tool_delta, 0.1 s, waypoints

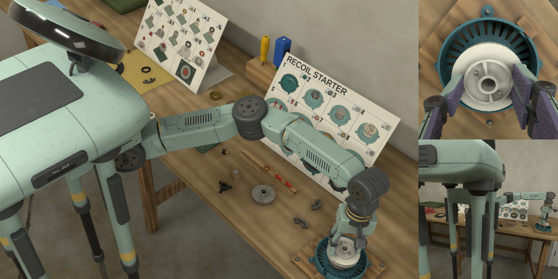R 353 1075 672, -1 100 0, -100 -1 10, 52. Base. Camera 1163, 0 71 70, 100 0 0

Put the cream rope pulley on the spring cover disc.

R500500504500500500494 B500500500
